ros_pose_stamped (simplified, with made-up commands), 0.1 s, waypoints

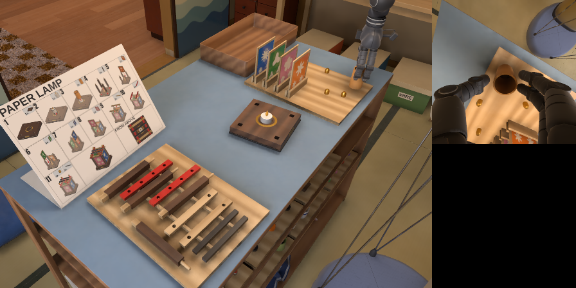R 456 -378 84, 0 -1 -100, -43 90 -1, 57, tips 0 -41 177, 15 39 178, -15 39 178. Base. Camera 141 885 797, 46 -58 -68, -78 -62 0
pose: {position: {x: 0.4557, y: -0.3784, z: 0.0838}, orientation: {x: 0.220, y: -0.975, z: 0.003, w: 0.000}}
gripper: {position: 0.0573}
thumb: {thumb_x: 0.0000, thumb_y: -0.0409, thumb_z: 0.1768}
index: {index_x: 0.0152, index_y: 0.0388, index_z: 0.1784}
middle: {middle_x: -0.0152, middle_y: 0.0389, middle_z: 0.1781}
base: {forward: 0.0000, left: 0.0000, turn_left: 0.000}

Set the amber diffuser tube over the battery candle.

pose: {position: {x: 0.4557, y: -0.3784, z: 0.0841}, orientation: {x: 0.214, y: -0.977, z: 0.001, w: -0.002}}
gripper: {position: 0.0562}
thumb: {thumb_x: 0.0000, thumb_y: -0.0386, thumb_z: 0.1769}
index: {index_x: 0.0152, index_y: 0.0364, index_z: 0.1784}
middle: {middle_x: -0.0152, middle_y: 0.0370, middle_z: 0.1781}
